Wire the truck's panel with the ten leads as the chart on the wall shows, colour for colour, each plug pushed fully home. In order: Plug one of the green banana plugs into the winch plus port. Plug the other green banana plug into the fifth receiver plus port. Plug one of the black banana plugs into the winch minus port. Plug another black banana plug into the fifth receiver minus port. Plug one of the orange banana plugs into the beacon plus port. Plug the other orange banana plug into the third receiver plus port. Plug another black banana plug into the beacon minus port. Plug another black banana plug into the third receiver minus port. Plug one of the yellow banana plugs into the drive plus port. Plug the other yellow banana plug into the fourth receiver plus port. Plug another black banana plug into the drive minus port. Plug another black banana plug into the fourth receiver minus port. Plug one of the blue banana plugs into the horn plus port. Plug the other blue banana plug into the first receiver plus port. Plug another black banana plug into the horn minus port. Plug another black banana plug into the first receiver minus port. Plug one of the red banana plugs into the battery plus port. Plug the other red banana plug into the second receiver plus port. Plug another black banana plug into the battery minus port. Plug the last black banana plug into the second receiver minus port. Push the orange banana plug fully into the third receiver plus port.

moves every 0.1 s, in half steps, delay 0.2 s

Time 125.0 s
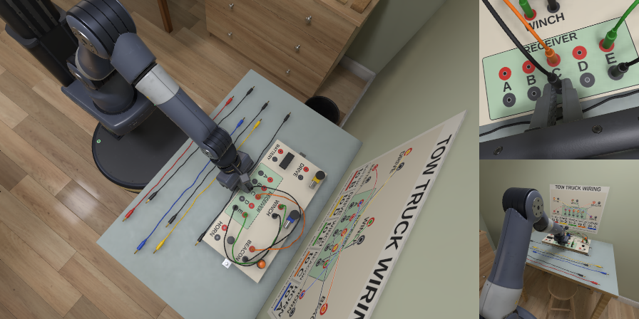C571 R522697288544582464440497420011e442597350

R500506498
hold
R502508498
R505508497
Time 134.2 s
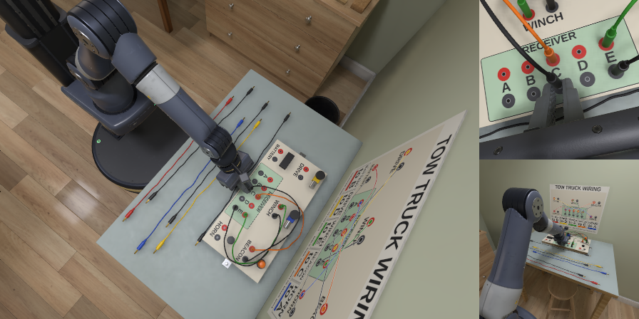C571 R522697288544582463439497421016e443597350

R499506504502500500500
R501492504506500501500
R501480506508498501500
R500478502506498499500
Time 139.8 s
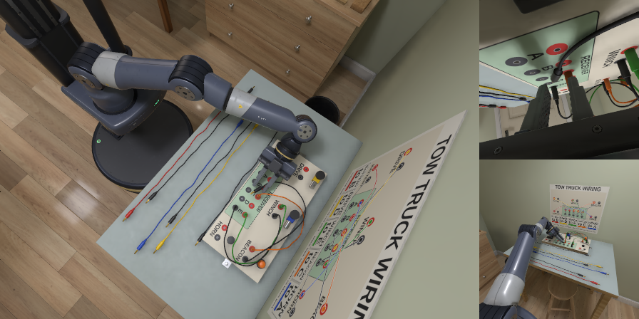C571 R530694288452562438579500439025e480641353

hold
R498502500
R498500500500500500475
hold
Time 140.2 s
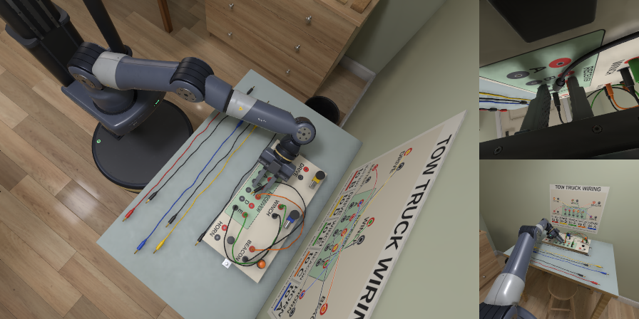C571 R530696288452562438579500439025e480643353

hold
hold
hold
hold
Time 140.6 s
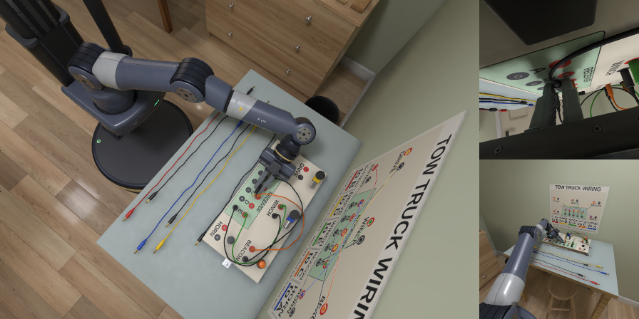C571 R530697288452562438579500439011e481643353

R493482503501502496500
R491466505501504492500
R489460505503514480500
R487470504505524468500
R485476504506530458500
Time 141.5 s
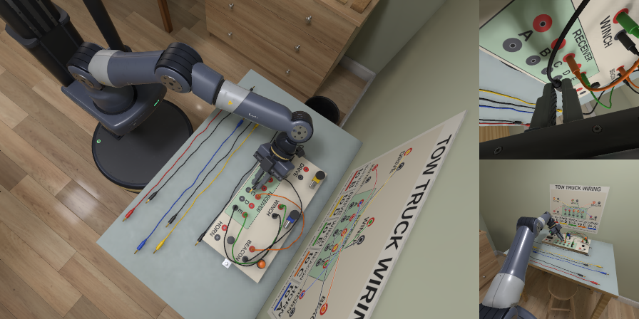C571 R527688289461578450561481423010e473627351

R486484502507534452500
R487484504507534452500
R488486502507532454500
R490488501507532452500
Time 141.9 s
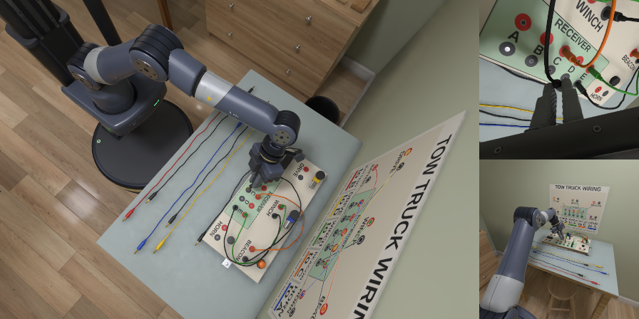C571 R525685290481590462529468410010e462613350

R490490501507532452500
R490494501507532454500
R492498499507534452500
R494500497507534452500
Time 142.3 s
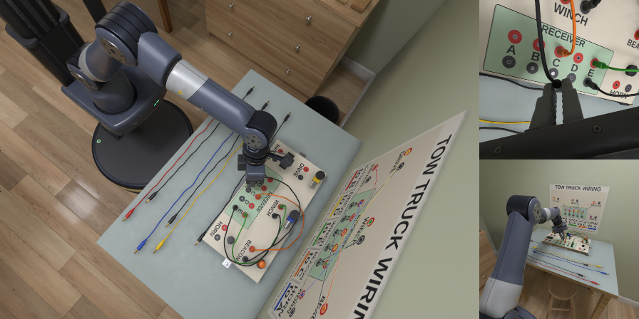C571 R523683290505595468495469405010e451602351

R495504495507534452500
R497508495505532454500
R497510493504530458500
R499514494505524464500
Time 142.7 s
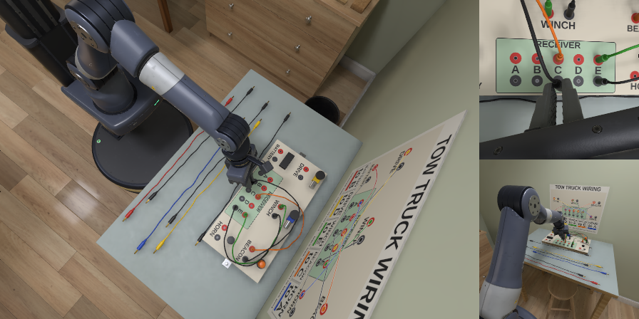C571 R522683290530590468461481410010e441595353

R499516496504520470500
R498520498503512482500
R500524498501506492500
R500518498
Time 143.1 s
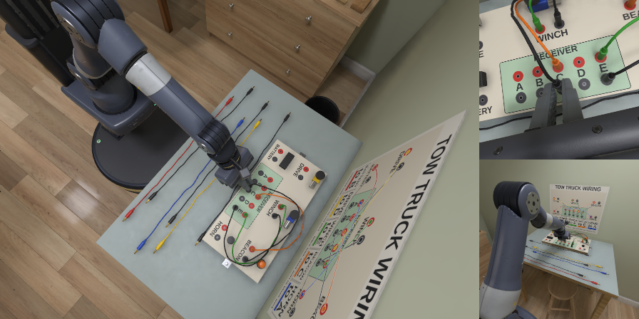C571 R522686288547580464441498419010e438593353

hold
R498498502
hold
hold
hold
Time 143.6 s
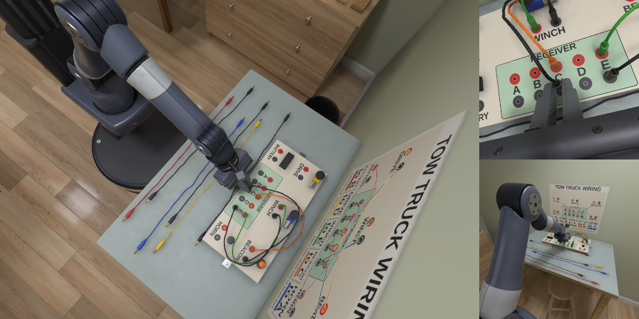C571 R522690288549579463439500421010e439594352

hold
R500500502
R500504502
R500506500
R498506500
R498506500
R498506500
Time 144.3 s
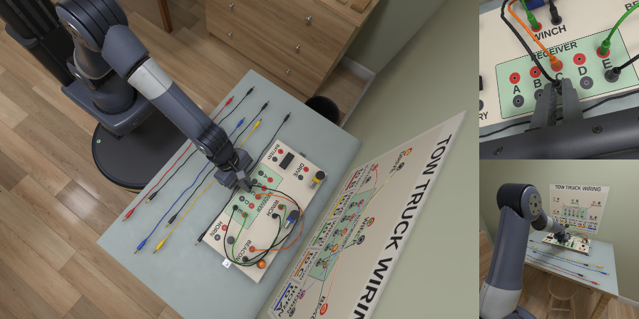C571 R522691288549579463439500421010e439594351

R498508502
R498510502
R498514502500500500500
R498518502
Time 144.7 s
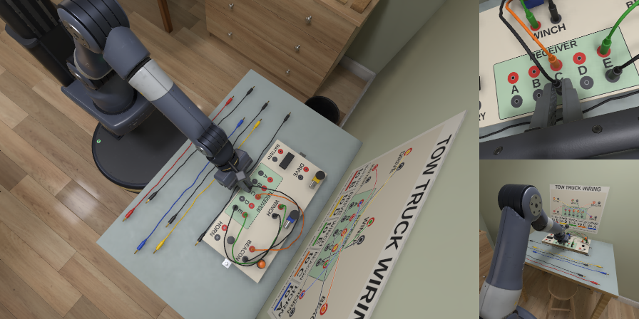C571 R522692288549579463439500421010e440595351

R498518502502500502500
R496522501503500505500
R496524501
R496528501505500505500
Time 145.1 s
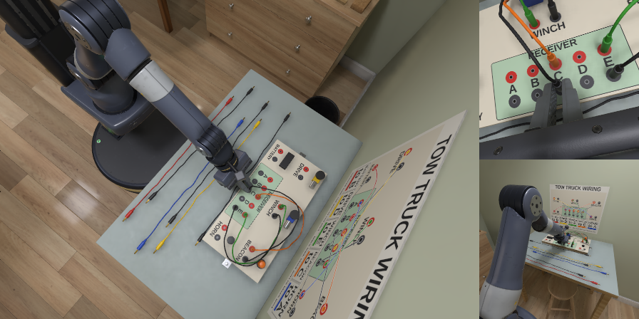C571 R522694288550578462439500421010e440595351

R498526502
hold
hold
R498512500
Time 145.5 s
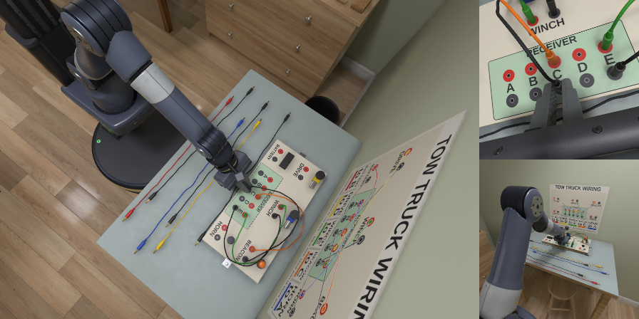C571 R522695288550578463439501421011e441596350

R498504500502500502500
R498500500
R498496500500500500500
hold
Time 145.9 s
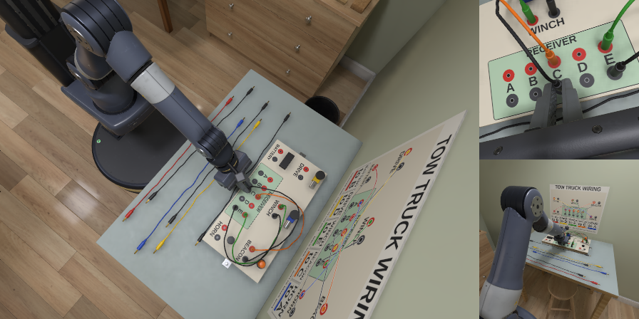C571 R522695288549579463439501421010e441596350

hold
hold
R498498500498500500511
hold
R498500502
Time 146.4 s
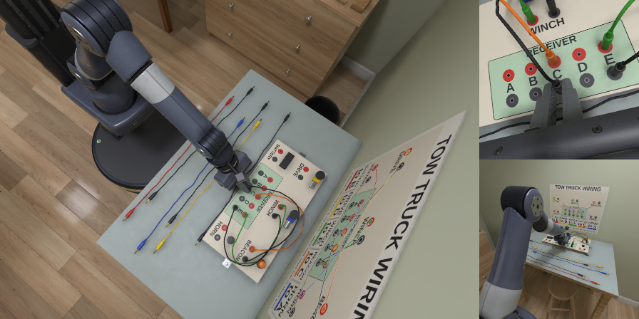C571 R522695288549579463439501421010e441596350

hold
R498496502
R491482505
R484466512504502501500
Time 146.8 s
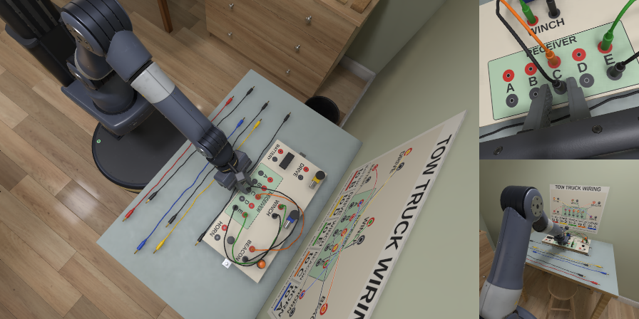C571 R522695288549579462439500421021e441596350

R475444517514508500500
R471430522528518502500
R468422526538526505500
R469420532546530507500
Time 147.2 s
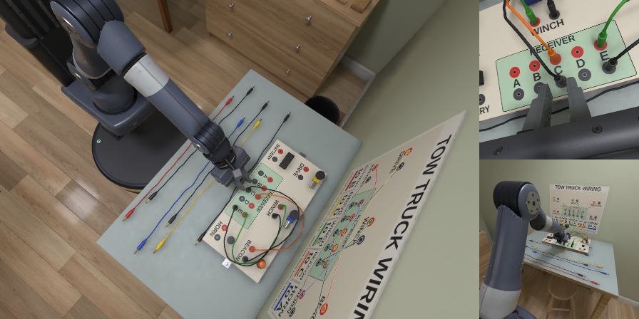C571 R519688291548580465437504422021e436592353

R478432539549532507500
R491448549549532507507
R506462559549532507500
R515474567549532507500
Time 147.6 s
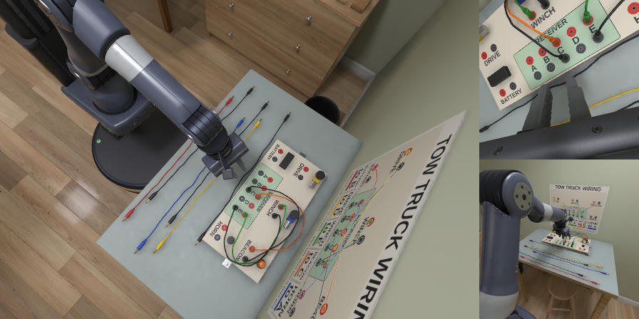C571 R513672297539590483422523442021e429588357

R524488574549532507500
R531496579549532507500
R535498582548530507500
R533498582548530507500
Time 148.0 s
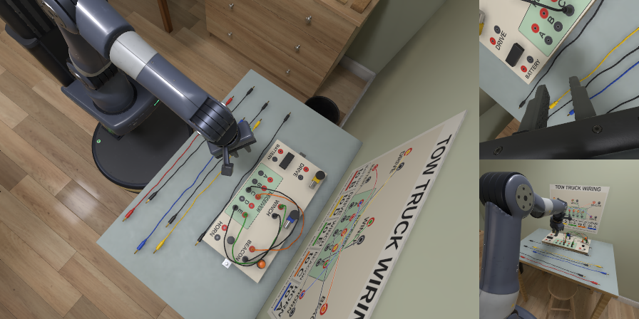C571 R516666312533594508410534474028e432589357

R533500582548532505500
R533502582550532505500
R533506580550532505500
R530512573548532505500
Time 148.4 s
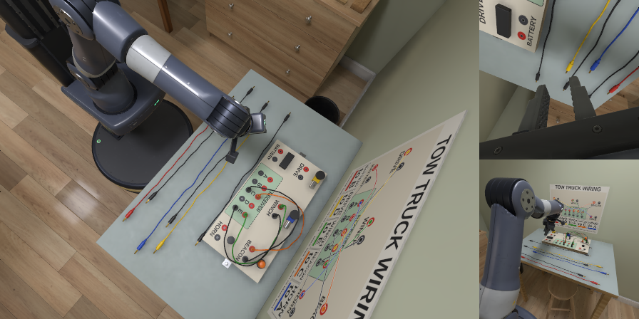C571 R524666329534588533406533508028e437592356

R525528562548532505500
R521546552548532507500
R512570532546528507500
R502586512538524503500
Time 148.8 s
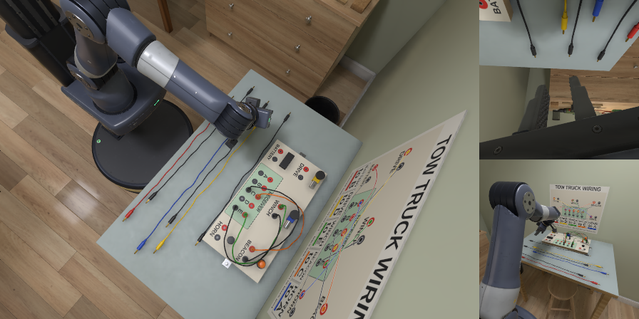C571 R531670345541574554411520540028e441594356

R498584502526518502500
R498570500516512500500
R498552500
R498534500
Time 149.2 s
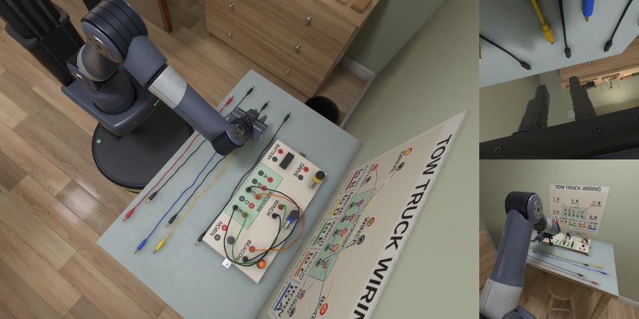C571 R533687350549558565419502559028e448601349

R498516500500500500500
hold
hold
hold
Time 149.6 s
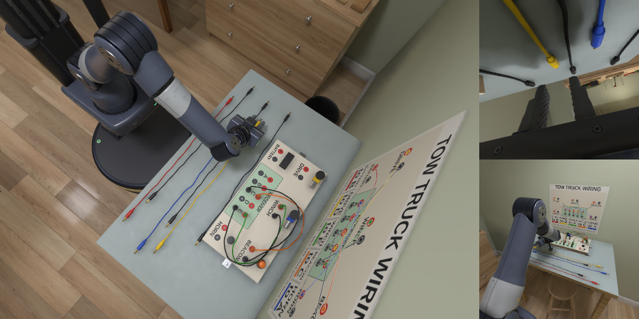C571 R533695350551556565421500561028e451605347

R498508502500498500485
R498518502500496500500
R498524502
R498524500
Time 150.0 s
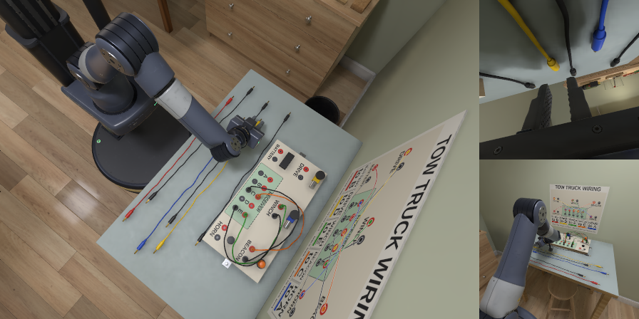C571 R533697350550556566420500561018e452605346

R498522500
R498516500
hold
R498502500
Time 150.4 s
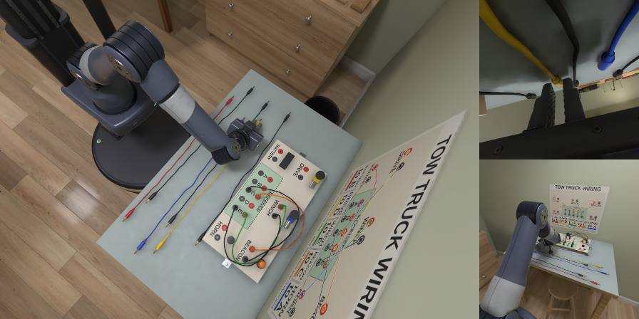C571 R533702350549556566420500560013e454608345

R498500500500500500487
hold
hold
hold
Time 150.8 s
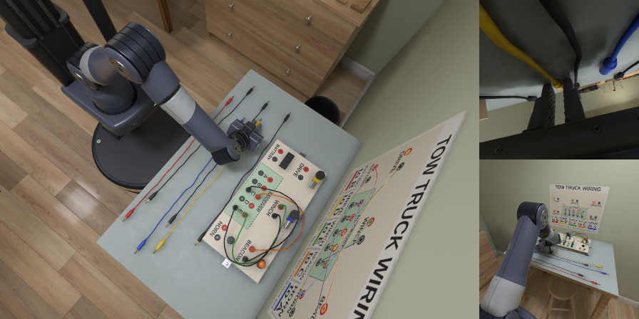C571 R533703350549556566420500560011e455609344

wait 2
R499480504
R503462508498500500500
R518456529494496499500
R539462554490494501500
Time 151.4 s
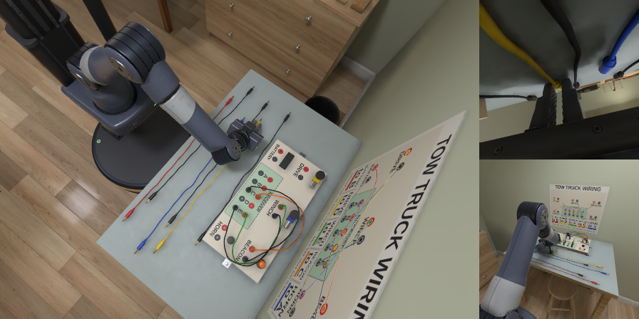C571 R533701350549556566420500560010e454608345

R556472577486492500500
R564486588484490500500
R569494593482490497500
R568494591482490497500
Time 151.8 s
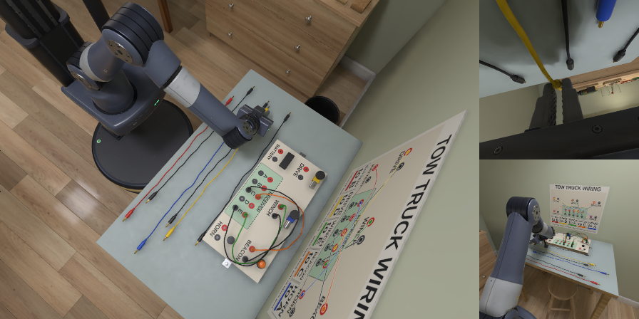C571 R541694361546561564417504556010e455605353

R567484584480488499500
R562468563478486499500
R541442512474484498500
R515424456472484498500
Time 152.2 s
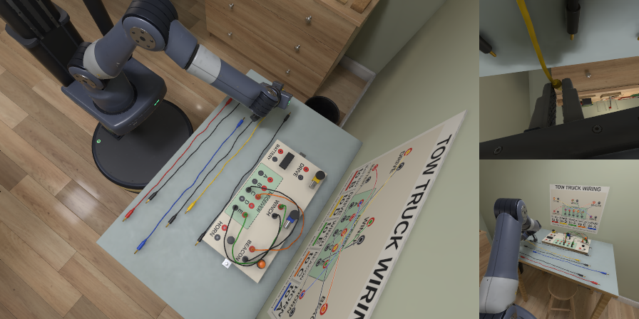C571 R556692380541570559413511548012e462607365

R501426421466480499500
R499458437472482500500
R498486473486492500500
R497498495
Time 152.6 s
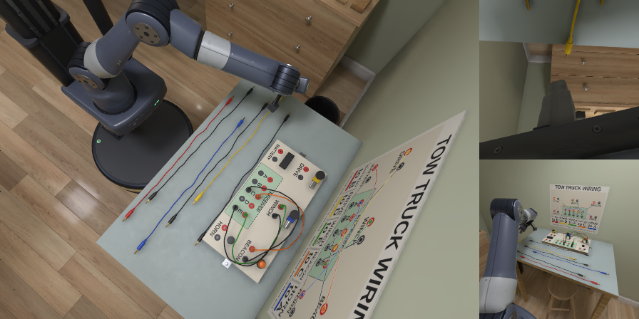C571 R562678374535581547408521532000e462607367

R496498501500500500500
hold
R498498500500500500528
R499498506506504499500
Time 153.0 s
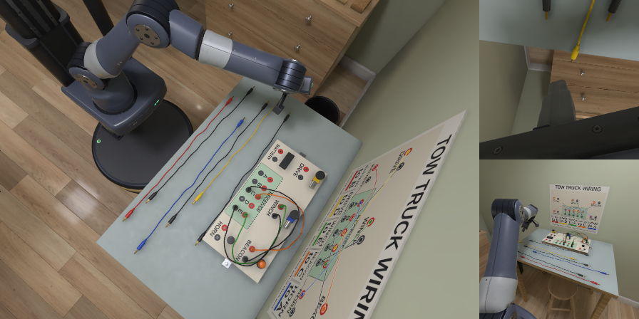C571 R562677371533584543407523527000e463607366

R498500514514510498500
R499508522524518499500
R500520530533524499500
R501536536538528500500
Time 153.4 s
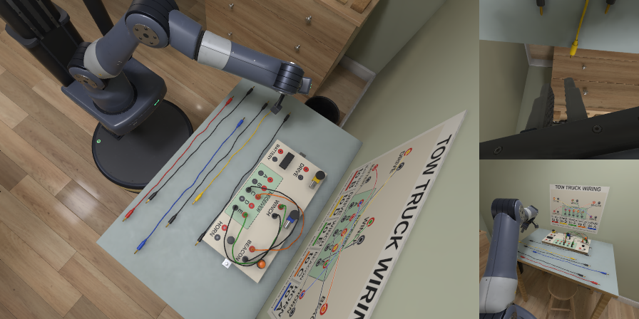C571 R562677373536581547408521534021e462607366

R500548538543530498500
R499552532536526499500
R499552524530522500500
R500542516520514499500
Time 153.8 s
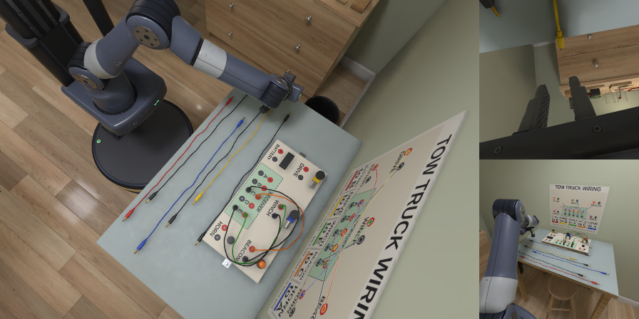C571 R563686381547565560418508557028e463607366

R499532508512508498500
R497516504
hold
hold
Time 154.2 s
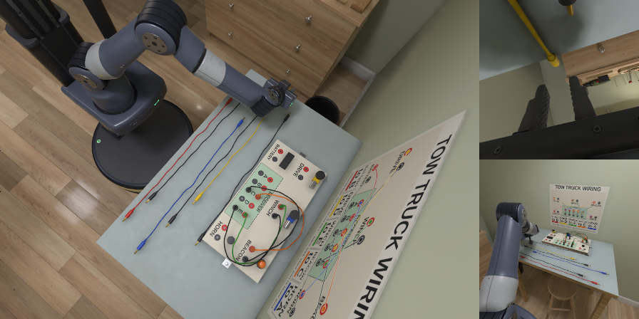C571 R563695384554556563424500565028e466611365

hold
hold
hold
R496496499
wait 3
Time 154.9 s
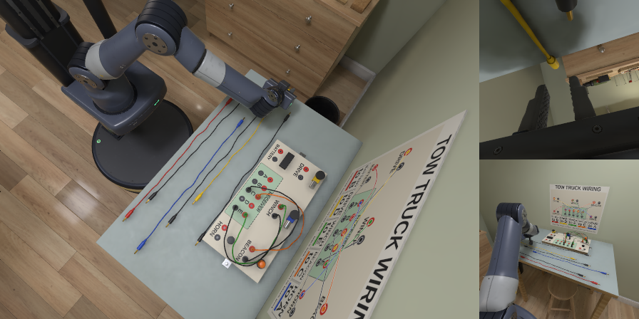C571 R563695384554556563424500565028e466611365

R500508500500500500486
R500518500
R498524500
R498524500
R498520500
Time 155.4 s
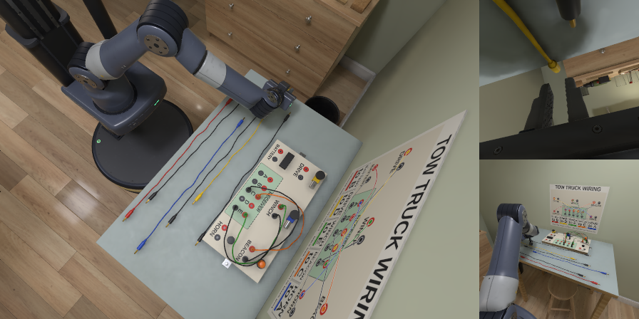C571 R563697384553556563424500565014e467612365

R498514500
R498508500
hold
hold
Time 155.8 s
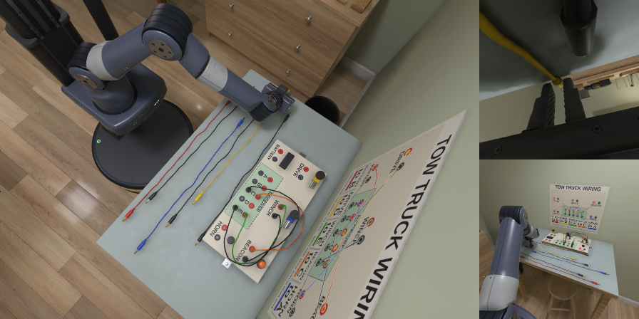C571 R563702385553556563424500565014e469615364

R496498499500500500486
hold
hold
hold
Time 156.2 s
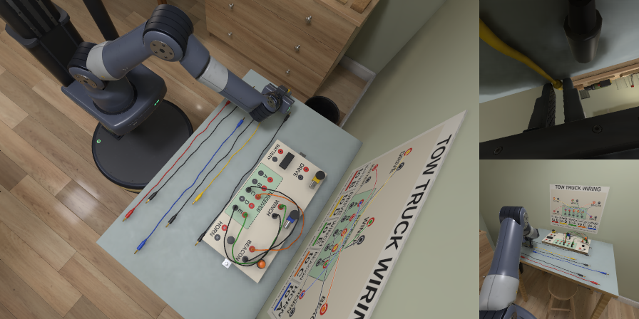C571 R563703384553556563424500565011e469615364

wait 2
R498480500
R498460498
R498440488490494501500
R498432473478486501500
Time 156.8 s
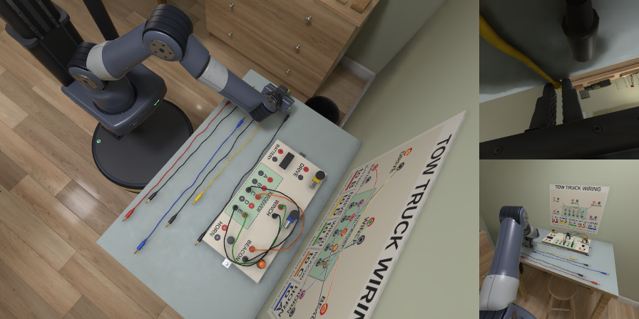C571 R563702384553556563424500565010e468615364

R498424461465478501500
R497426451460474500500
R498436447458472500500
R498448443455472502500
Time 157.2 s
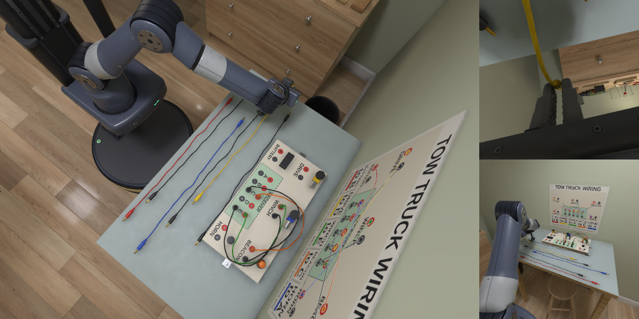C571 R563687379547566559418509556010e463609365

R496464441455472502500
R496474441456472500500
R499484439456472500500
R499490439455472502500
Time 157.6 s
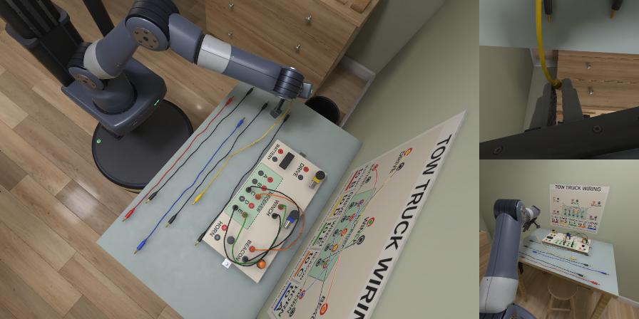C571 R563676367536583543408523532010e463608365

R499496439455472502500
R497498437456472500500
R497498435456472500500
R497496437456472500500
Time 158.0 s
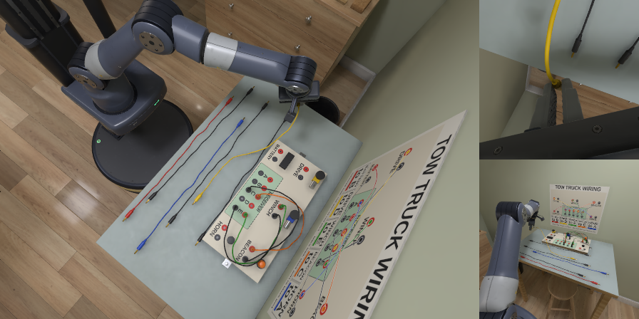C571 R563674354528594520404528503010e465610364

R499498437456472500500
R497498437456474500500
R497500437456474500500
R497504435456472500500
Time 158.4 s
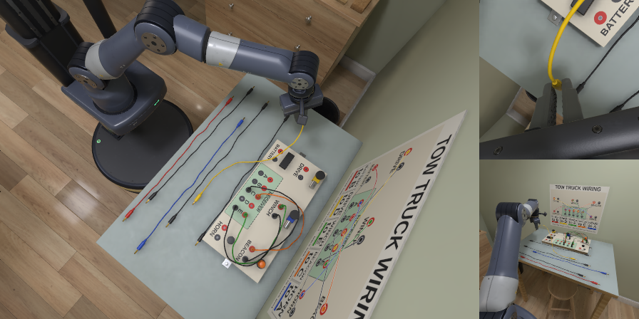C571 R563674339527596493407524473010e466611365

R498520429455472502500
R500536427458476500500
R504558434468482499500
R509570439480488499500
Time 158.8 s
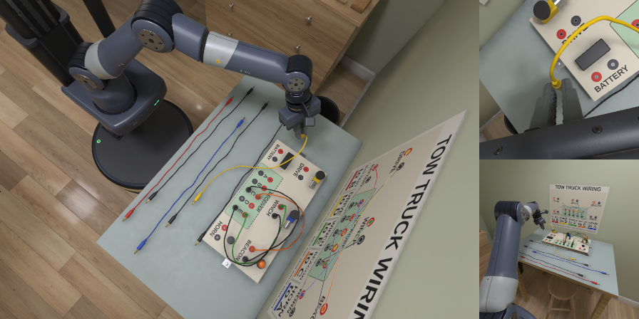C571 R563676325530590468415510449010e465610365

R524556447490494499500
R537528457496496499500
R533510468
R524504477
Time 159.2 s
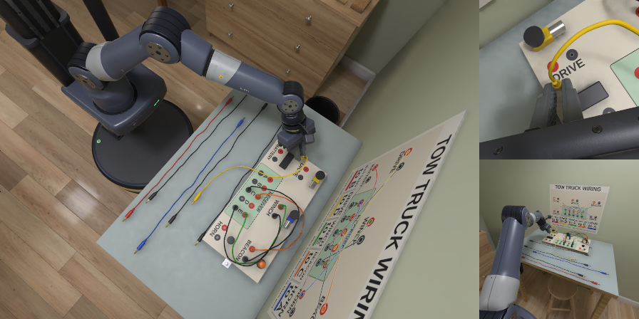C571 R566689311534583456420500439010e469616361

R512500490
R503500496
hold
hold
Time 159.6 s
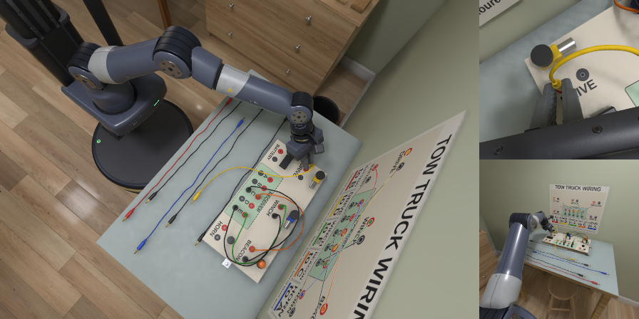C571 R572691306534583456421500439010e473624358

hold
hold
hold
R498496502
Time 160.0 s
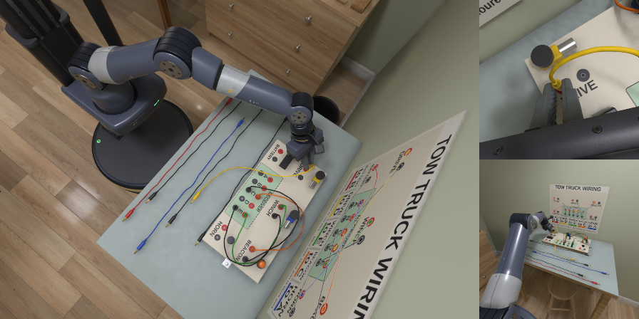C571 R572691306534583456421500439010e473624358

hold
R498498502
R498502502
R498504500
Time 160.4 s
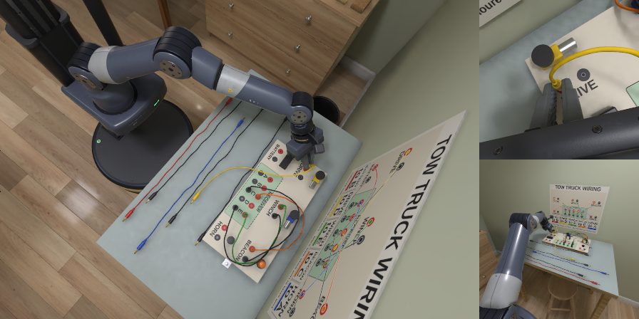C571 R572691306534583456421500439010e473624358

R498506500
R498506500
R496510499
R496514499500500500500
